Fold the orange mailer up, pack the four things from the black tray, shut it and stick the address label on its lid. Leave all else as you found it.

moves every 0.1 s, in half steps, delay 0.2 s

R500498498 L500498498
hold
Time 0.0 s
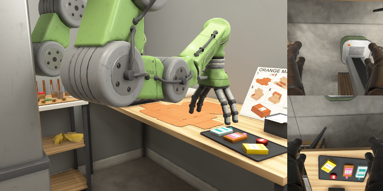C512 R560556434500600500445500583126t518426647i518574647m482574647r482426647e515519377 L497556517500600500555500417126t518574647i518426647m482426647r482574647e456519457

hold
R498500498
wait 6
R500492498 L498494498
R500478498e500480500 L498478498e500482500
R498464496e500466500 L498462498e500466500
R498456496e500458500 L500454498e500458500
R498458498e500460502 L500458496e500458500
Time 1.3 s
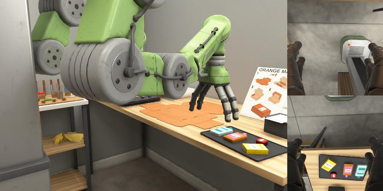C512 R560553434500600500445500583126t518426647i518574647m482574647r482426647e515517377 L497553517500600500555500417126t518574647i518426647m482426647r482574647e456518457

R500468498e500468502 L500468496e500468500
R500486498e500484500 Le500486500
hold
L498498500
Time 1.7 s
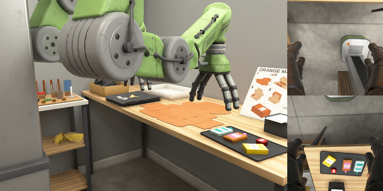C512 R560545434500600500444500583126t518426647i518574647m482574647r482426647e515509377 L497545517500600500555500417126t518574647i518426647m482426647r482574647e456509457

hold
hold
hold
B501504500
B503510500
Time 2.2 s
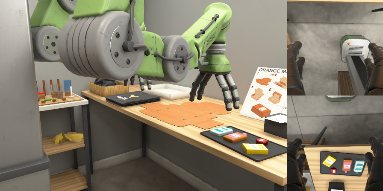C512 R560545434500600500445500583126t518426647i518574647m482574647r482426647e515508377 L497545517500600500555500417126t518574647i518426647m482426647r482574647e456508457

B504518500
B506525500
B508532500
B509538500
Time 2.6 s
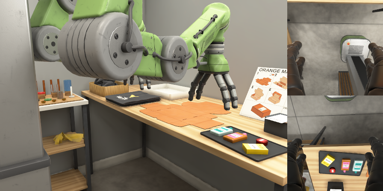C512 R559545437500600500445500583126t518426647i518574647m482574647r482426647e513508381 L496545520500600500555500417126t518574647i518426647m482426647r482574647e455508461

B510544500
B512549500
B513553500
L498500500 B514556500
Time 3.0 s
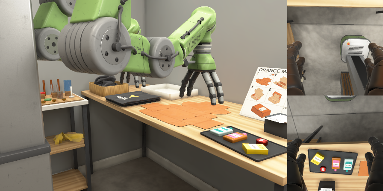C512 R553545454500600500445500583126t518426647i518574647m482574647r482426647e507508397 L490545536500600500555500417126t518574647i518426647m482426647r482574647e449508477

B514559500
B515560500
B515561500
R498498498 B515561500
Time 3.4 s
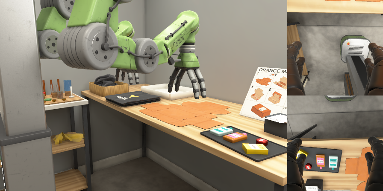C512 R544545477500600500445500583126t518426647i518574647m482574647r482426647e499508421 L481545560500600500555500417126t518574647i518426647m482426647r482574647e440508500

B514560499
B514558499
B513555500
B512551500
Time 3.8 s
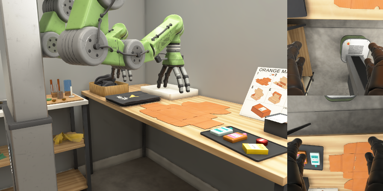C512 R535545504500600500445500583126t518426647i518574647m482574647r482426647e489508446 L472545586500600500555500417126t518574647i518426647m482426647r482574647e431508526

B511547500
B511542500
B509535500
B507529500
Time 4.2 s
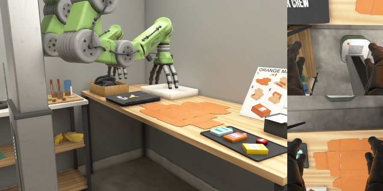C512 R526545526500600500445500583126t518426647i518574647m482574647r482426647e481508468 L464545608500600500555500417126t518574647i518426647m482426647r482574647e423508548

B505522500
B504515500
B502507500
hold
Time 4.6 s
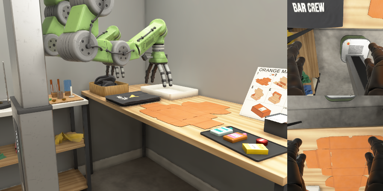C512 R522545539500600500445500583126t518426647i518574647m482574647r482426647e477508481 L459545621500600500555500417126t518574647i518426647m482426647r482574647e418508561

hold
R526506500498490494500t500503500i500497500m500497500r500503500 L524504504496536494500t500497500i500504500m500504500r500497500
R551514508495478486500t500509500i500491500m500491500r500509500 L545514516489574489500t500491500i500509500m500509500r500491500
R559518513495474484500t500512500i500488500m500488500r500512500 L556518523487586489500t500488500i500512500m500512500r500488500
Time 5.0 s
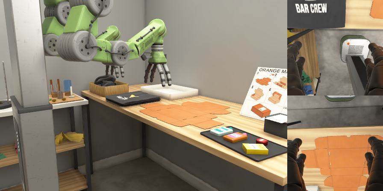C512 R521545540500600500445500583126t518426647i518574647m482574647r482426647e476508483 L459545622500600500555500417126t518574647i518426647m482426647r482574647e417508563

R561518513495476484500t500510500i500489500m500489500r500511500 L558518523487586489500t500490500i500511500m500511500r500489500e538490551
R561518509497476482500t500507500i500489500m500489500r500511500 L556516521487588487500t500493500i500511500m500511500r500489500e540476551
R559516505497474482500t500505500i500489500m500489500r500511500 L555514516487588489500t500494500i500511500m500511500r500489500e547470554
R558514503497474482500t500505500i500489500m500489500r500511500 L557512513487586493500t500495500i500511500m500511500r500489500e557464558
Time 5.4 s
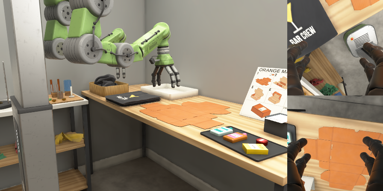C512 R534549542510599496432509572107t518438647i518561647m482561647r482439647e481510488 L471549626504599489498489401107t518562647i518439647m482439647r482562647e425508573

R560516503497474482500t500506500i500496500m500496500r500504500e509508507 L561514515486588497500t500494500i500504500m500504500r500496500e569460559
R563518505497474482500t500507500i500496500m500496500r500504500 L562516517486588505500t500493500i500504500m500504500r500496500
R561518507495476482500t500508500i500497500m500497500r500503500 L562516517489586509500t500492500i500503500m500503500r500496500
R559518507495476482500t500503500i500488499m500488499r500512499e508506505 L561516515491584509500t500497501i500512500m500512500r500488500e590476541
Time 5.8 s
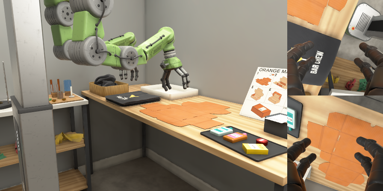C512 R548553544523597496421521557089t518445647i518550647m482550647r482450647e484513490 L483552630496597476437479425088t518555647i518450647m482450647r482550647e437500585

R557516505497476484500t500498500i500499500m500499500r500501500 L557514513493582509500t500502500i500501500m500501500r500499500
R548512502499480486500t500502500i500501500m500501500r500499500 L547510508495570508500t500498500i500499500m500499500r500501500
R538508501499484488500 L539506505499558508500t500497499
R532508501499484488500 L535506505502550506500
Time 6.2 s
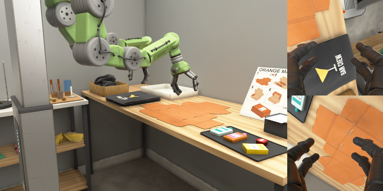C512 R561557546534594497415532541076t518451647i518543647m482543647r482457647e488514492 L496557634473593476408468479076t518549648i518457647m482457647r482543647e457494595

R532508501497486490500 L533506505502548506500
R532510501497486490500e513516507 L526506504504548506500e543440490
R532508503499486490500 L516502503506534502500e527450492
R530508502499488490500
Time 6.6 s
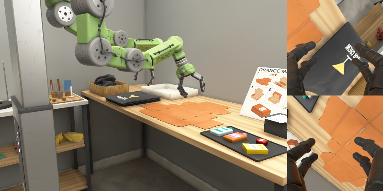C512 R570559547541591500413539531077t518453647i518546647m482546647r482454647e490515493 L503558636459591488409462517077t518546647i518454647m482454647r482546647e469490596

R520506500499490492500 L498500496
L496498496502500500500
R500498500
hold
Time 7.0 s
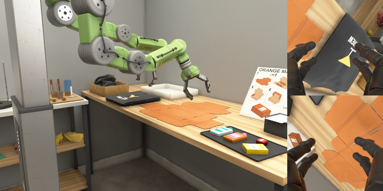C512 R576561548546589502413545522077t518453647i518546647m482546647r482454647e492518493 L506559637457590496413460529077t518546647i518454647m482454647r482546647e472484595

R498498498500500500500
hold
hold
hold
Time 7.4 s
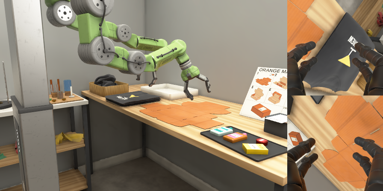C512 R577561548547588503414545521077t518453647i518546647m482546647r482454647e491518493 L506559638457590497413460529077t518546647i518454647m482454647r482546647e472483595

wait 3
R498496496
hold
R498498498
R498500498
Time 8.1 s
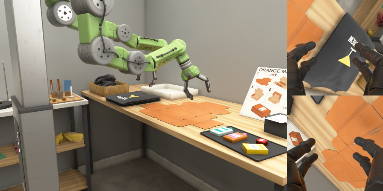C512 R576561548547588503414545521077t518453647i518546647m482546647r482454647e491518493 L506559638457590497413460529077t518546647i518454647m482454647r482546647e472483595

hold
L496498496500502498500
R506500500500498498500 L502500498500510496500e496526494
R512502499500494496500 L506500498499520492500
R514504501500492496500 L508502497501524492500
R514504501500492496500 L508504497501524492500
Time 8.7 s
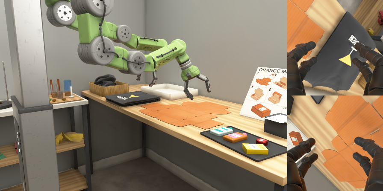C512 R577561548547588503414546521077t518453647i518546647m482546647r482454647e492518493 L507559638458591498414461532077t518546647i518454647m482454647r482546647e472486594

R514502499500494496500 L510502499501524490500
R514504499500494496500 L510502499501524490500
R522506502498490494500 L518504503501536488500
R536510503497484490500 L533510507505558482500
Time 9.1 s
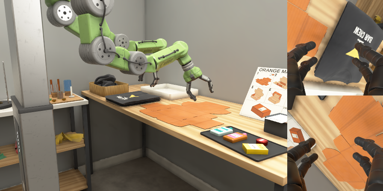C512 R581562548550587505414548516077t518453647i518546647m482546647r482454647e493518493 L510560639465594505418467547077t518546647i518454647m482454647r482546647e469497590

R548514504497480488500 L543514511508576479500
R552514504497478486500 L547514512514582481500
R551514506497476486500 L549514512519582482500
R550514504497478486500 L549516512525582486500
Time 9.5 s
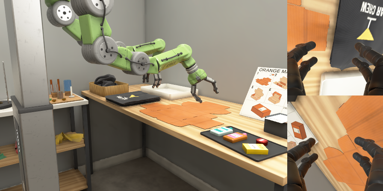C512 R589565549554584508416554505077t518454647i518546647m482546647r482454647e496518494 L518563641482597519440474576077t518546647i518454647m482454647r482546647e465508586

R551514506497478484500 L547516514531582489500
R551514506497478484500 L547516514535580491500
R548518504497480484500e516500503 L547518514540576495500e470532476
R545526504497482484500e527496506 L549520514546574498500
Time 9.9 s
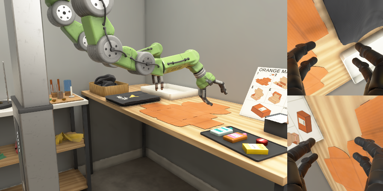C512 R601568551560578515422562490077t518454647i518546647m482546647r482454647e501518494 L530566645510592538492463593077t518546647i518453647m482453647r482546647e459519580

R532536501497486488500 L545534512544566498500
R514548499 L533562509536552499500
R504540500 L521560506524534498500
R498522500 L506536502512516497500
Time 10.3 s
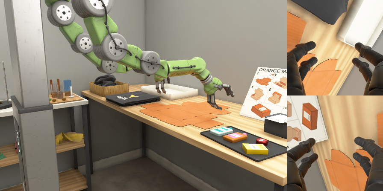C512 R610574552565573521431568478077t518454647i518546647m482546647r482454647e506518495 L541572648536578551537438569077t518546647i518453647m482453647r482546647e453527575

hold
hold
R498496496
hold
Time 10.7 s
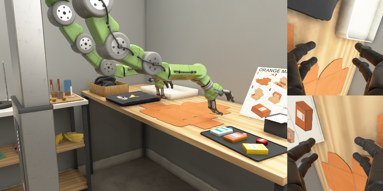C512 R611580553565573522431569477077t518454647i518546647m482546647r482454647e507519496 L544580650544572553546431555077t518546647i518453647m482453647r482546647e451529575

hold
hold
hold
hold
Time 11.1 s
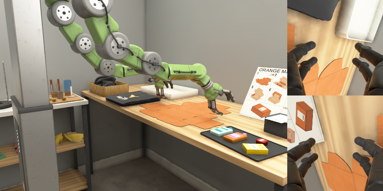C512 R611580552565572522431569477077t518454647i518546647m482546647r482454647e507519496 L544580649544572553546431555077t518546647i518453647m482453647r482546647e451529574

R498520494 L498520494
R497542488 L499542492
R497546490 L499544492
R498534494 L500532496
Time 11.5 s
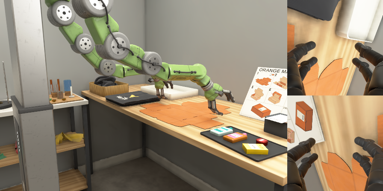C512 R611581552566572522431569477077t518454647i518546647m482546647r482454647e508519496 L544582649544572553546431555077t518546647i518453647m482453647r482546647e451529574

R496518496 L498518498
hold
Ri500503500 L496506498
Ri500504500m500504500 Lm500497500
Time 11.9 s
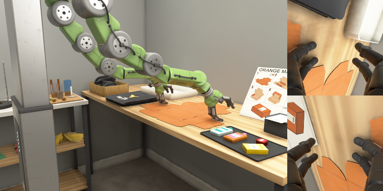C512 R611588551566572522431569478075t518454647i518544647m482544647r482454647e509520496 L545588648545572553546430555075t518546647i518456647m482456647r482546647e452528575

R494506497 L494504497i500496500m500496500
R481502488498500502500i500505500m500505500 L481502488498502502500i500495500
R466500477497498506500i500506500 L466500479497504506500m500495500
R453500470495494512500m500506500 L454500472491506511500i500494500m500494500
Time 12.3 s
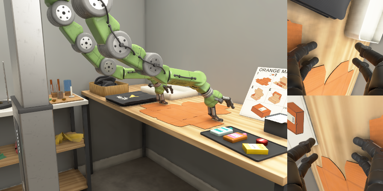C512 R611589551566572522431569477074t518453647i518543647m482544647r482454647e509520496 L544589648545572553546431556074t518546647i518456647m482456647r482546647e452528575

R449504466494490519500i500506500m500506500 L449502468485510513500
R447506468492488523500 L449506468481512516500i500495499m500495499
R449508470490488523500 L451508468481512518500
R451510470490488523500i500504499m500504499 L451510468481512518500
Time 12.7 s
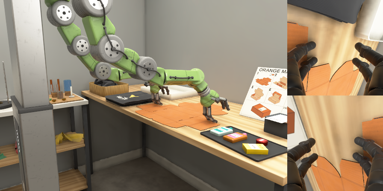C512 R601589545556580522426561471077t518454647i518546647m482546647r482454647e502523491 L535589642542579544554439558077t518546647i518454647m482453647r482546647e445534571

R449512470490488523500 L451510470484510519500i500496500m500497500
R450512472488488523500 L453510470484510519500
R450510472488490523500m500504500 L453510468483512517500
R452510472490490521500 L455510468485512517500
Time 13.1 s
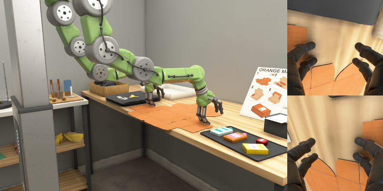C512 R591590539541589520420546460077t518454647i518546646m482546646r482454647e499523487 L525590635533589531566455560077t518546647i518453646m482453646r482546647e441535571

R454510474490490519500 L458510471487510517500m500497501
R458510477489492517500 L460510473487508517500
R462510479491492515500i500503501 L464510475489508515500
R466510483493494515500m500503501 L470508480491506511500
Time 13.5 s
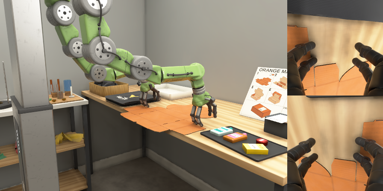C512 R581592533527595515418531452078t518454647i518548646m482547646r482454647e498522485 L516592629524595519575469558077t518546647i518453646m482454646r482546647e439536570

R471508484493494513500i500502501 L472508482493506511500i500497501
R473508486493494509500 L477508484493506509500i500498501
R475508488495496508500 L479508486495504508500
R481508492m500503500 L485506489m500496500
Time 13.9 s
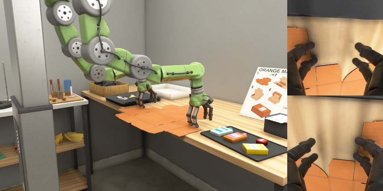C512 R575593530517598511418521446078t518454647i518547647m482547647r482454647e498521485 L510593624517598512580479556078t518546647i518453647m482454647r482546647e438536570

R492502495 L492502495498502502500
R500486500498500502500 L500486500498502502500
R506466505496500504500 L506466505496500504500
R507450507497498506500i500499500m500499500 L508450505495500506500i500501499m500501500
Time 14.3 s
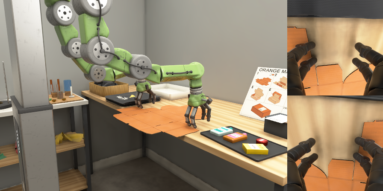C512 R572593529514599509418517445078t518454647i518548647m482548647r482454647e497521485 L508593623514599509582483555078t518546647i518452647m482452647r482546647e438536570

R502452504495498508500m500498500 L504450502495500508500i500502499m500503500
R500470500497500506500i500498500 L500470500
R498488498 Li500501500
Rm500499500 L496498498
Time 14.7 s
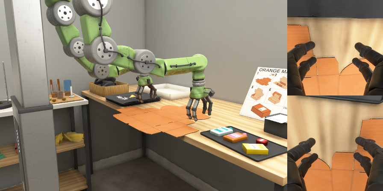C512 R574584530509599506418511444078t518454647i518548647m482548647r482454647e501516487 L510584624509599506582489556078t518546647i518453646m482452647r482546647e442533573

hold
R498494498t500501500i500498500m500498500r500502500 L496500496t500504500i500497500m500497500r500504500
R500478498t500507493i500493494m500492493r500508492 L477506488498500502500t500509500i500491500m500492500r500509500
R500458500t500511489i500489489m500488488r500512488 L458512477496500504500t500509500m500491500r500509500
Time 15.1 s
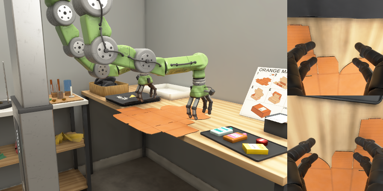C512 R574584530508599506418510444078t518454647i518547647m482547647r482454647e501515487 L509583624509599506582489556077t518546647i518453647m482453647r482546647e443532574

R498448500t500511486i500488484m500487485r500512485 L448514472496500504500
R496448498500500502500t500510493i500497500m500498501r500502501e506472505 L446514472496500504500e483512489
R496450500t500508499i500489500m500489500r500510500e508482503 L446514472497500506500e468512479
R500450504t500497503i500497496m500497496r500502496 L448516474496500504500
